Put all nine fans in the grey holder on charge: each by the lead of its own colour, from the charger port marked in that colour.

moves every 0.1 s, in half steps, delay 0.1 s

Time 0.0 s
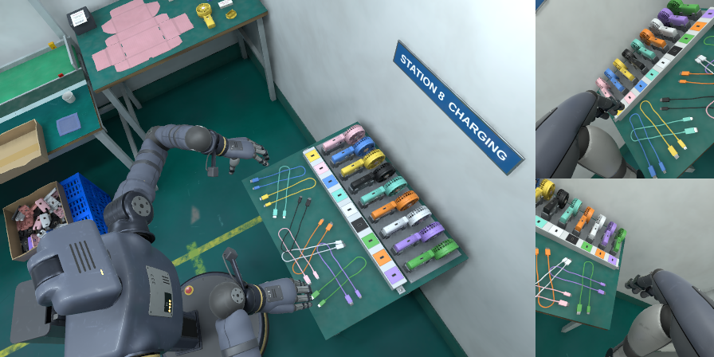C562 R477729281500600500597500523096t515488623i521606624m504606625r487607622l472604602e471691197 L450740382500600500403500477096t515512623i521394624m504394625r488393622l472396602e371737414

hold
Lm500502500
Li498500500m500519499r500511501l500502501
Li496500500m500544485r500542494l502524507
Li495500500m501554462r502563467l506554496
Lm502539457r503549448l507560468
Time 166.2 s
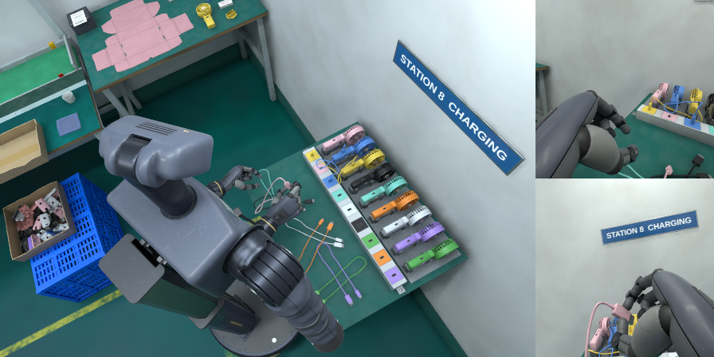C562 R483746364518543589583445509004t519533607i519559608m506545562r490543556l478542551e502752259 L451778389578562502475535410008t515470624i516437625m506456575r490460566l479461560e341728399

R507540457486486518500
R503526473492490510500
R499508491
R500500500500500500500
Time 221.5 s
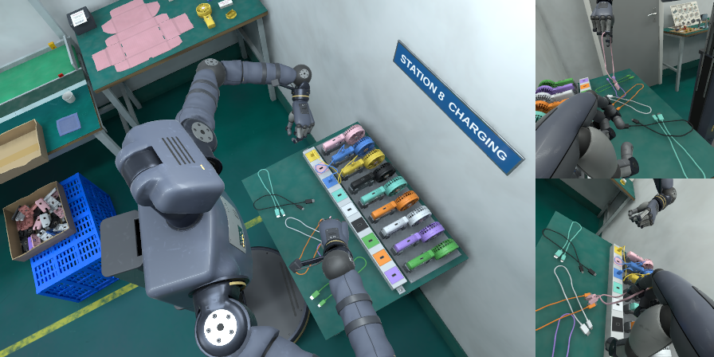C562 R509746323510599510489491599037t515511624i515583626m506544575r490540566l479539560e526679218 L483760421460584464462521590010t517470606i517435608m506456574r490460566l478461560e425699446

R466500581504486500500 L457496562
R466504581504486500500 L465496548
R466506581506488502500 L480498526
R467506579506490502500 L494498508
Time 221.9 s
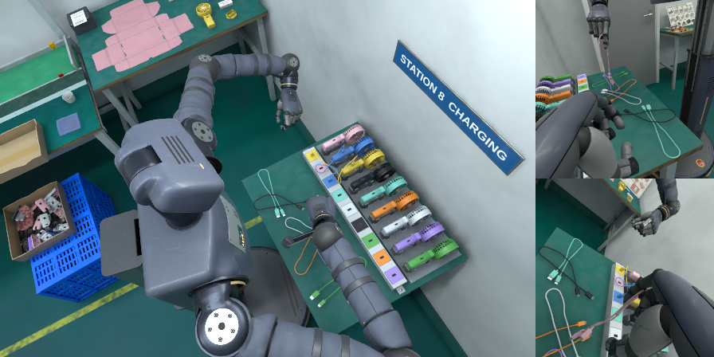C562 R502747342509599514479488597037t515511624i515582625m506544574r490540566l479539560e534683238 L474759434460584464462521590010t517470606i517435608m506456574r490460566l478461560e421695447

R465506579504490500500
R465506579504490500500e505514587
R465508579504490500500i501500500
R464508580504490500500m500500501
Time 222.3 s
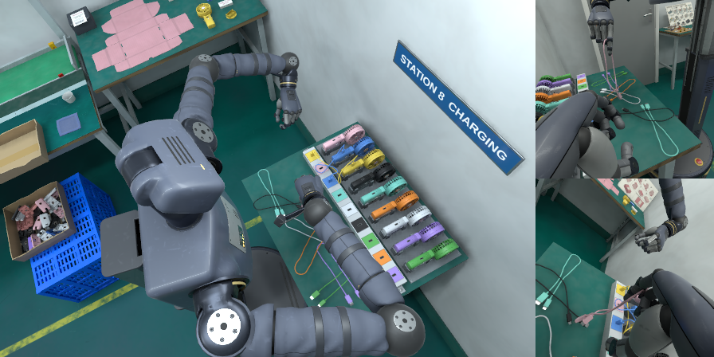C562 R494748360507598517472485595037t515511624i515582625m506544574r490540566l479539560e536688257 L474759434460584464462520590010t517470606i517435608m506456574r490460566l478461560e421695447

R466506577504492502500
R468506571504494502500
R472504562
R475502550i499499501
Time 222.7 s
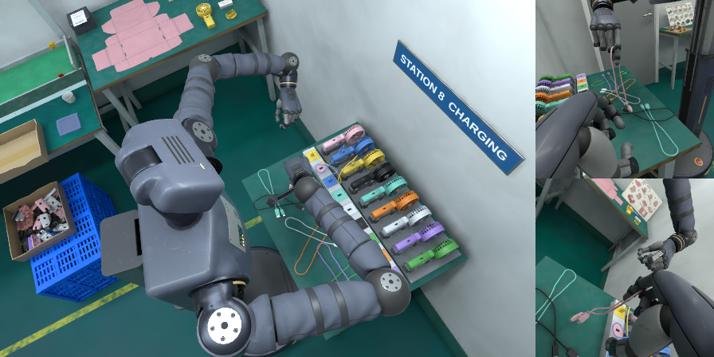C562 R486750376505598519467483593037t515511624i516583625m506544575r490540566l479539560e534691275 L474759434460584464462520590010t517470606i517435608m506456574r490460566l478461560e421695447

R482502538
R487500527
R493500512i500498500
R498500504m500500499
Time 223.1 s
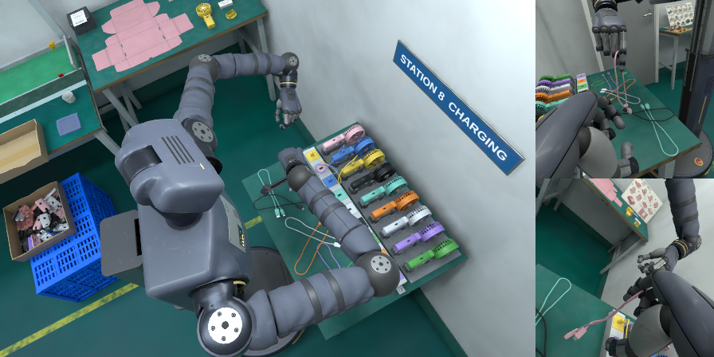C562 R482750384505598520467483593037t515511624i515583626m506544575r490540566l479539560e531693285 L474759434460584464462520590010t517470606i517435608m506456574r490460566l478461560e421695447

Ri500498499
hold
hold
Rm500500501
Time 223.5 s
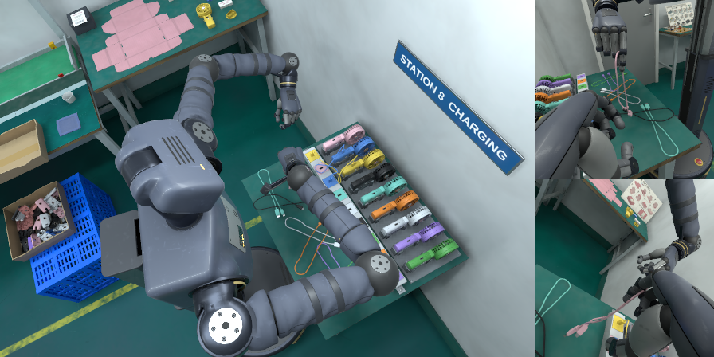C562 R482750384505598520467483593036t515511624i515580625m506544574r490540566l479539560e530693285 L474759434460584464462520590010t517470606i517435608m506456574r490460566l478461560e421695447

R499500497i500501500
hold
Ri500502500
hold
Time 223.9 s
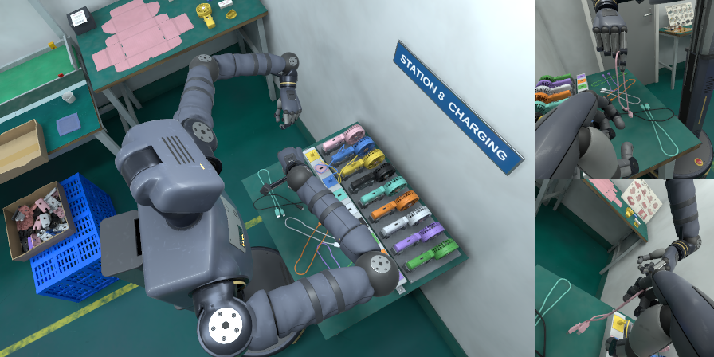C562 R482750384505598520467483593036t515511624i515581625m506544575r490540566l479539560e530694285 L474759434460584464462520590010t517470606i517435608m506456574r490460566l478461560e421695447

Ri499501500
hold
hold
hold
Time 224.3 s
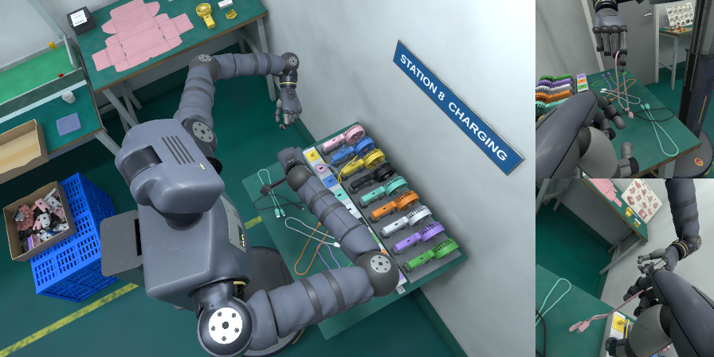C562 R482750384505598520467483593037t515511624i515582625m506544575r490540566l479539560e530694285 L474759434460584464462520590010t517470606i517435608m506456574r490460566l478461560e421695447

hold
hold
hold
Rm500499499
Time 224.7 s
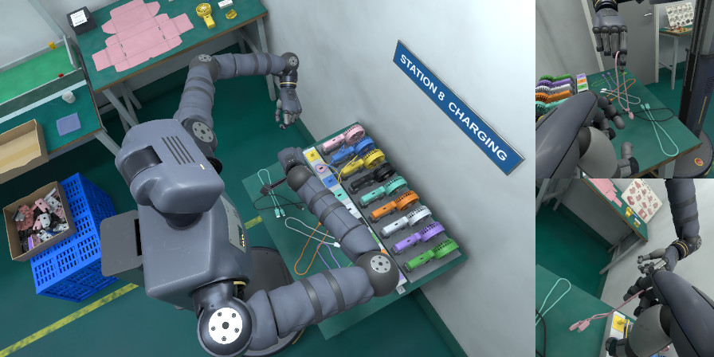C562 R482750384505598520467483593037t515511624i515582625m506544575r490540566l479539560e530693285 L474759434460584464462520590010t517470606i517435608m506456574r490460566l478461560e421695447

R501500498 B500500502
R503500497 L496500500 B500500504
R504498495i501500500e503490497 L492500503500498500500 B500500507
R504498495500502500500m499500500 L490500504 B500500509
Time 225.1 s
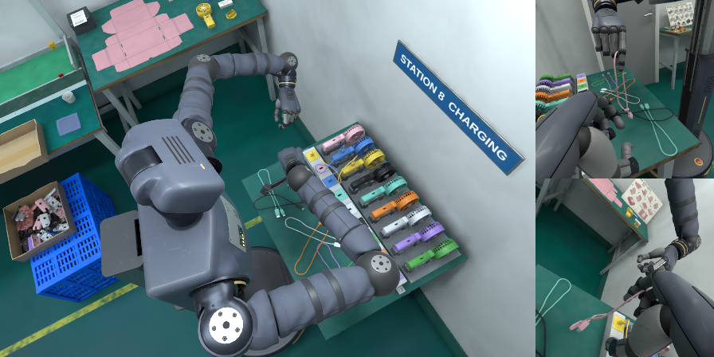C562 R482750384505598520466483593036t515511624i515582625m506543574r490540566l479539560e531693285 L472759435460584464461520590010t517470606i517435608m506456574r490460566l478461560e420695447

R504500495500504500500m499501500 L490500504500498500500 B500500512
R508500492500504500500 L490500502500498500500 B500500514
R511500489500504500500 L490500502500498500500 B500500516
R514500488500504500500i499500500m500500501 L490500502500498500500 B500500517
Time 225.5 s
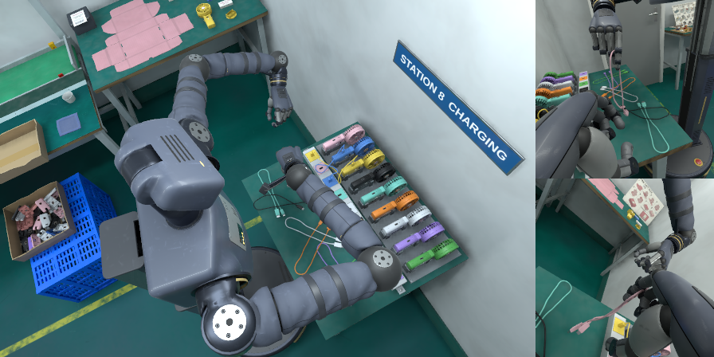C562 R481750385505598520465483592037t515511624i516582625m505544574r490540566l479539560e532693287 L465759437462584462456520588010t517470606i517435608m506456574r490460566l478461560e414694447

R516500487500506500500 L493498501 B500500519
R519500486500508500500m501500501 L493498501500498500500 B500500520
R520500484500508500500 L493500501 B500500521
R520498482500508500500 B500500522
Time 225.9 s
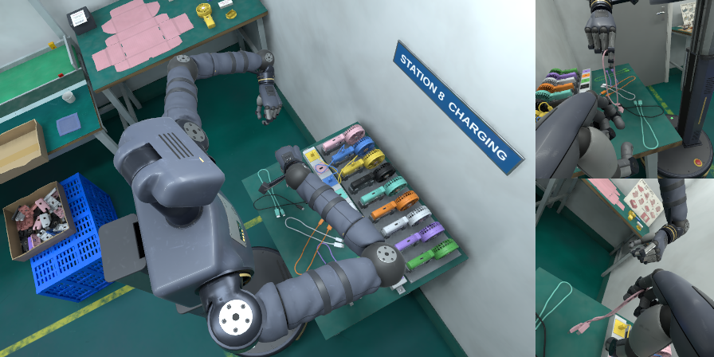C562 R480750386504598520464483592037t515511624i515583625m506543574r490540566l479539560e534694290 L456759440465584459450520584010t517470606i517435608m506456574r490460566l478461560e404693446

R520498482500508500500 L496500500 B500500523
R523500481500508500500 B500500523
R523500481500508500500 L497500501500498500500 B500500523
R526500480500510500500 L498500499 B500500523
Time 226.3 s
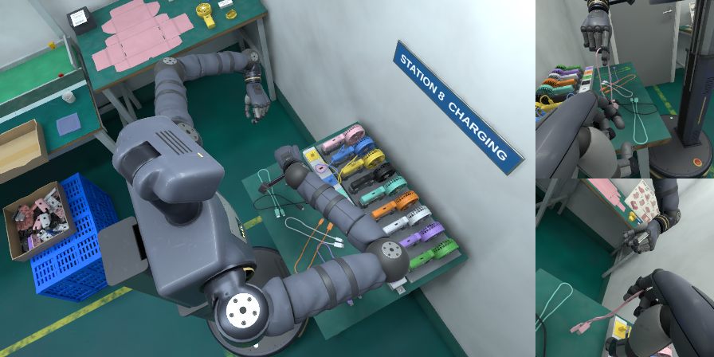C562 R480750386504598520463483591037t515511624i515583625m507543575r490540566l479539560e537695292 L446759442468584456444520580010t517470606i517435608m506456574r490460566l478461560e394692445

R526500480500510500500 B500500523
R524500480498508499500i500499501 L501498498 B500500522
R523500481498508499500 L503498499 B500500521
R523500481500510500500m499501500 L504500500500502500500 B500500519
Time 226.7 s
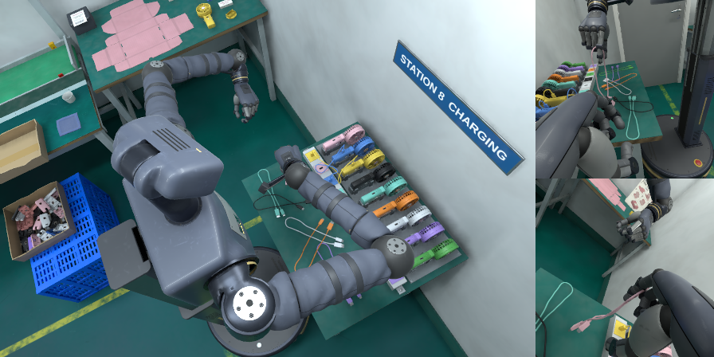C562 R480750386504598520463483591037t515511624i515583626m507543575r490540566l479539560e540696295 L436759443472584454438520576010t517470606i517435608m506456574r490460566l478461560e384692442

R523500481500510500500 L507500499 B500500518
R522500483500508500500 L507500499 B500500516
R519500486500506500500i500498499e508494482 L507500499500502500500 B500500514
R516500487500506500500 L507500499 B500500512
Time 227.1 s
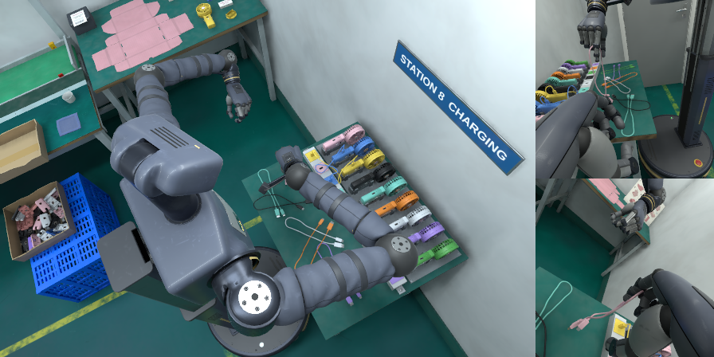C562 R481750385504598520465483592037t515511624i515582626m506544574r490540566l479539560e543697296 L430759444473584453435520573010t517470606i517435608m506456574r490460566l478461560e378693440

R515498489501506498500 L509498499500502500500 B500500510
R514500488500504500500i500501500 L509498499 B500500508
R511500489500504500500m501499500 L509500499500502500500 B500500505
R508500492 L512500498 B500500503
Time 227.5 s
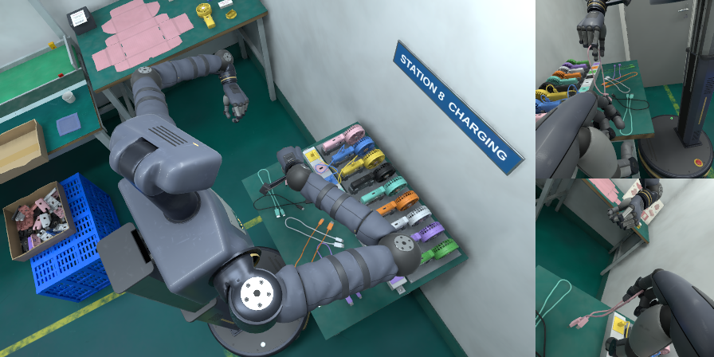C562 R482750385505598520466483592036t515511624i515581625m506544575r490540566l479539560e544697296 L428759444474584452434521572010t517470606i517435608m506456574r490460566l478461560e375694439

R507500494500502500500 L512500498500502500500
R506500496500502500500i499501500m500500499 L509500499
R503500497500502500500 L506500500500502500500
hold
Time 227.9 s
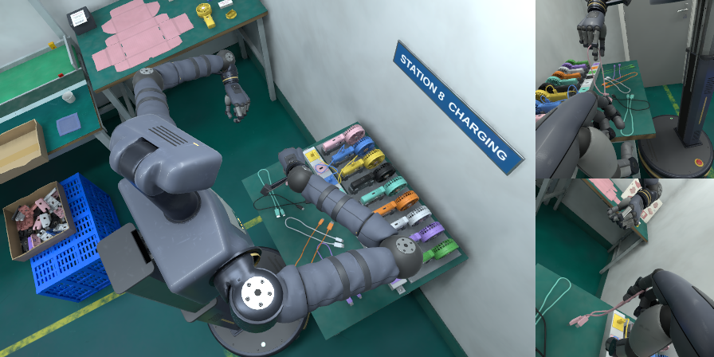C562 R483750384505598520467483593036t515511624i515582625m507544574r490540566l479539560e545697295 L430759444474584453435521573010t517470606i517435608m506456574r490460566l478461560e376695439

hold
hold
hold
hold
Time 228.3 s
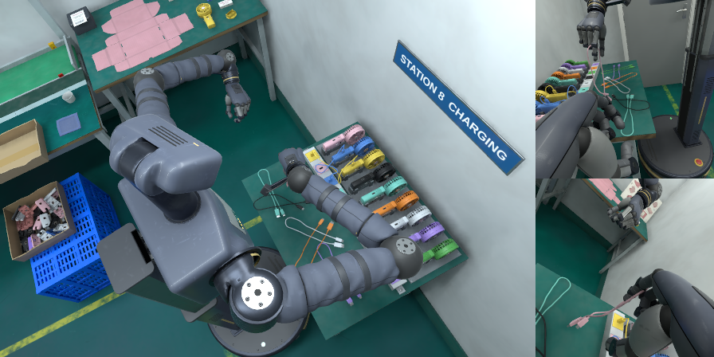C562 R483750384505598520467483593037t515511624i515582625m507544574r490540566l479539560e545697294 L430759444473584453435521573010t517470606i517435608m506456574r490460566l478461560e376696439

Rm499500500
Ri500501500
hold
Rm500499501
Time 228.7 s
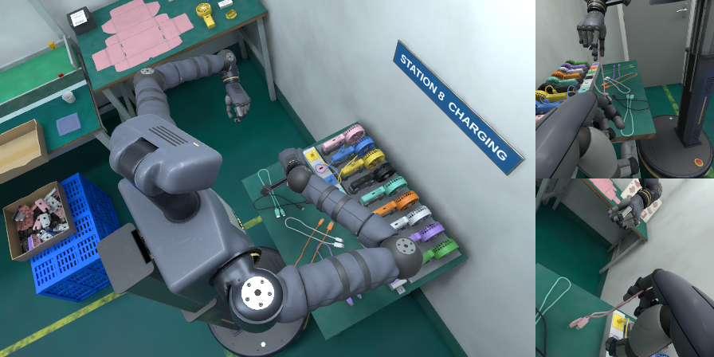C562 R483750384505598520467483593037t515511624i515582626m506544574r490540566l479539560e545697294 L430759444473584453435521573010t517470606i517435608m506456574r490460566l478461560e376696439

hold
R500500500500498500500
R504502502499486497500i500500499
R507504505498472495500
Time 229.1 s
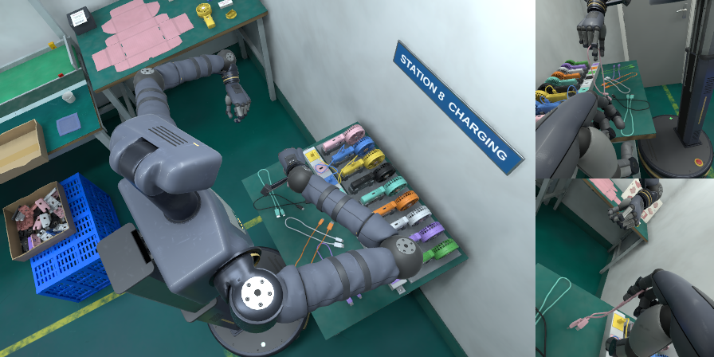C562 R483751384505598520465483592036t515511624i515582625m506543575r490540566l479539560e545697294 L430759444473584453435521573010t517470606i517435608m506456574r490460566l478461560e376695439

R508502506499466493500m500500499
R510502508499464493500i500501500
R510502508499464493500m500501499
R507502509498464495500
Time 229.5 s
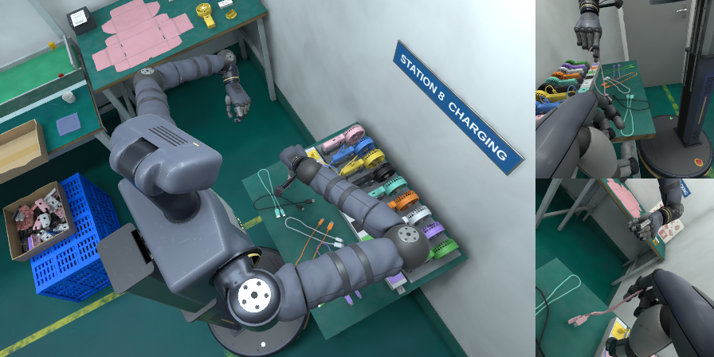C562 R485751385505598520442487580037t515511624i515582625m506543574r490540566l479539560e546686297 L430759444473584453435521573010t517470606i517435608m506456574r490460566l478461560e376695439

R507502509496466494500i500500501
R508502512497468492500
R508502512499466493500e495512511
R506502511499464493500
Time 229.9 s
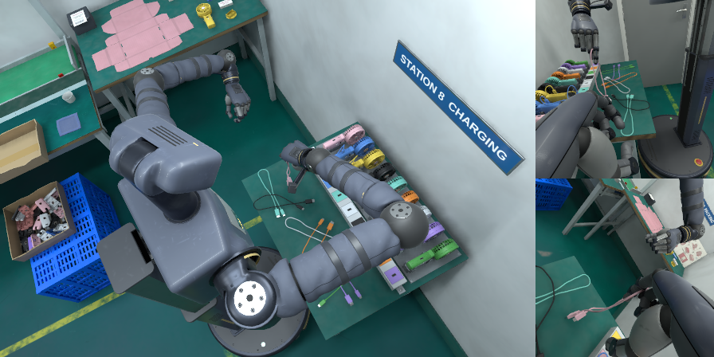C562 R487752388506598519423492563037t515511624i515583626m506544574r490540566l479539560e544672305 L430759444473584453435521573010t517470606i517435608m506456574r490460566l478461560e376695439

R504504510499464493500i500498500
R502502512499464493500m500500501
R501502513499464493500
R501502513499464493500
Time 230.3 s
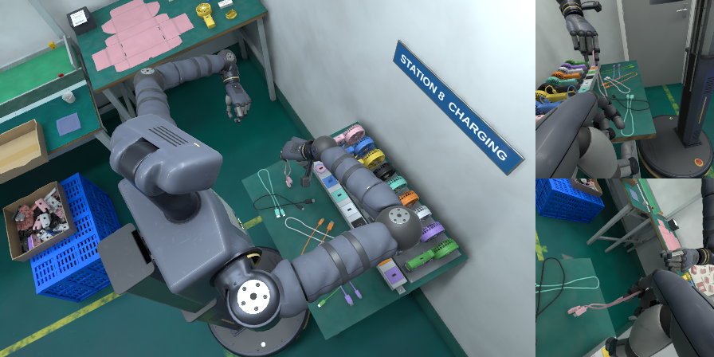C562 R487752390506598520409497540037t515511624i515583626m506544574r490540566l479539560e543682306 L430759444473584453435521573010t517470606i517435608m506456574r490460566l478461560e376695439

R501502513499466493500m501500501
R501502513499466493500e480512533
R498504514499464493500e477504538
R498504514499468493500i499499500e478504536
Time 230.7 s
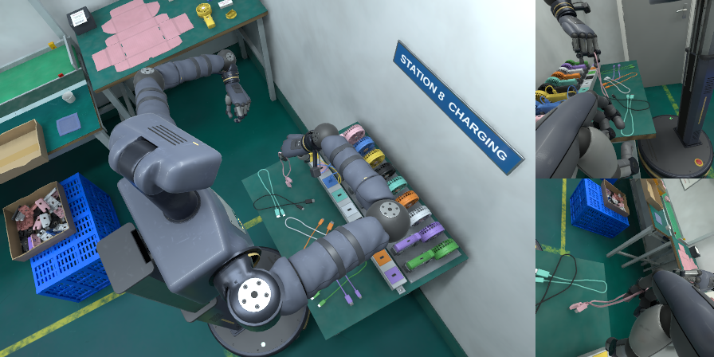C562 R487753394505598520401502515037t515511624i515582626m507543575r490540566l479539560e539687312 L430759444473584453435521573010t517470606i517435608m506456574r490460566l478461560e377695439

R499514508498480495500m499501500
R498526504
R496544498
R493554497i500499499
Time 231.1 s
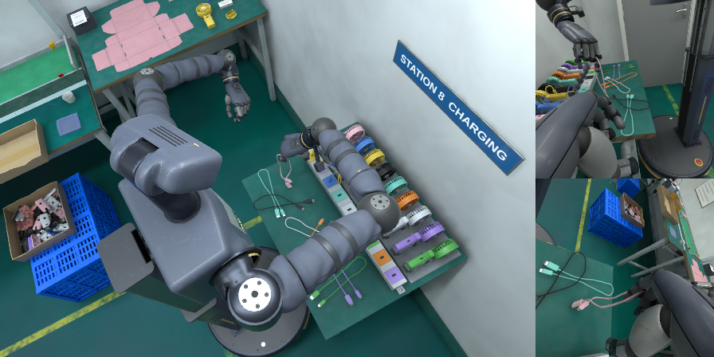C562 R487757396506598520400505502037t515511624i515582626m506544575r490540566l479539560e536689317 L430759444473584453435521573010t517470606i517435608m506456574r490460566l478461560e376696439

R485558500
R477558503e482530512
R471556503i500501500m500499499e481524514
R464552502i500502500e478538510
